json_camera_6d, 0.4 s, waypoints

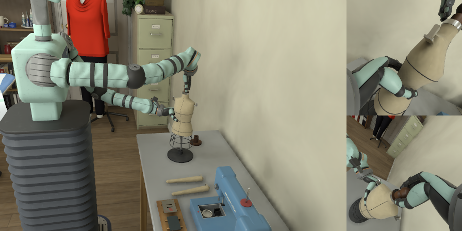R 64 -128 1386, -6 90 43, 14 -42 90, 25, tips 13 21 105, 18 58 105, 3 58 106. L 46 15 1461, 55 54 -64, -82 21 -53, 57, tips 12 -5 104, 18 -74 105, 4 -74 105. Base. Camera 860, 6 -90 -43
{"right": {"position": [0.064, -0.128, 1.386], "rotation": [-0.989, -0.110, 0.102, 0.139, -0.419, 0.897], "gripper": 0.025, "thumb": [0.013, 0.021, 0.105], "index": [0.018, 0.058, 0.105], "middle": [0.003, 0.058, 0.106]}, "left": {"position": [0.046, 0.015, 1.461], "rotation": [0.149, -0.819, -0.555, -0.824, 0.207, -0.527], "gripper": 0.057, "thumb": [0.012, -0.005, 0.104], "index": [0.018, -0.074, 0.105], "middle": [0.004, -0.074, 0.105]}, "base": [0.000, 0.000, 0.000]}

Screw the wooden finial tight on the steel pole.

{"right": {"position": [0.062, -0.128, 1.388], "rotation": [-0.998, -0.038, -0.041, -0.021, -0.438, 0.899], "gripper": 0.025, "thumb": [0.012, 0.021, 0.105], "index": [0.018, 0.058, 0.105], "middle": [0.003, 0.058, 0.105]}, "left": {"position": [0.046, 0.014, 1.462], "rotation": [0.149, -0.819, -0.554, -0.825, 0.206, -0.527], "gripper": 0.042, "thumb": [0.014, -0.022, 0.103], "index": [0.017, -0.061, 0.105], "middle": [0.004, -0.067, 0.104]}, "base": [0.000, 0.000, 0.000]}
